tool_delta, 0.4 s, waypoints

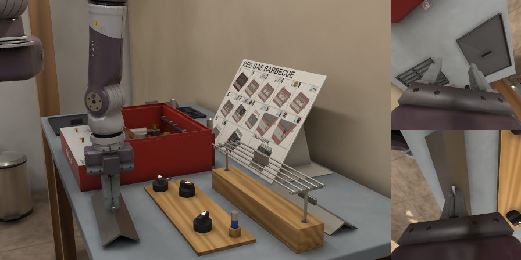R -182 398 869, 0 100 0, 95 1 31, 5. L -323 261 1626, -1 100 -1, -96 0 29, 64. Base. Camera 439, 0 27 96, 100 2 0

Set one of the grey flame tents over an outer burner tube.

R524530393500500477495 L500500500500500500500 B500500500
